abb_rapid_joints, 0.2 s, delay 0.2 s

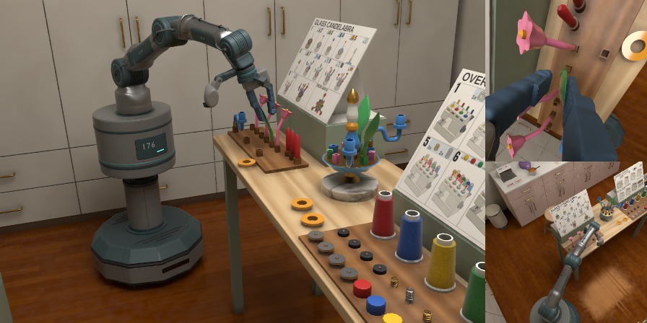R joints -1 57 41 18 75 -162, 801 93 881, 11 30 -95, -32 -89 -32, 23. Torso joints 19. Base. Camera 2015 -895 1330, -75 55 -36, 61 79 -5
MoveAbsJ [-1.5,57.0,41.0,17.6,75.2,-162.4], vmax, fine, tool0;
g_MoveTo 23.1;
Set_torso [19.4];
Set_base [0.0,0.0,0.0];

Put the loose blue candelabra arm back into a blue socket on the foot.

MoveAbsJ [-1.1,56.3,42.2,17.7,74.9,-163.0], vmax, fine, tool0;
g_MoveTo 23.7;
